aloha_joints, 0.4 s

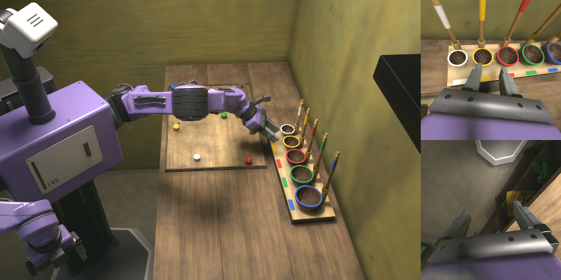R joints 158 40 38 133 -30 -76 81, 355 -161 182, 0 0 -100, 0 100 0, 94. L joints 118 4 -66 121 155 -71 86, 366 654 115, 62 46 -64, 59 -81 0, 40. Torso joints 695. Base. Camera 930 -194 1058, -52 49 -70, 68 73 0
[2.067, 0.078, -1.155, 2.118, 2.709, -1.240, 1.507, 0.42, 2.754, 0.697, 0.662, 2.315, -0.518, -1.325, 1.420, 1.00, 0.695, 0.000, 0.000, 0.000]

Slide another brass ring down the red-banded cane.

[2.221, 0.453, -1.209, 2.145, 2.680, -1.347, 1.204, 0.42, 2.752, 0.696, 0.661, 2.315, -0.520, -1.324, 1.420, 1.00, 0.695, 0.000, 0.000, 0.000]
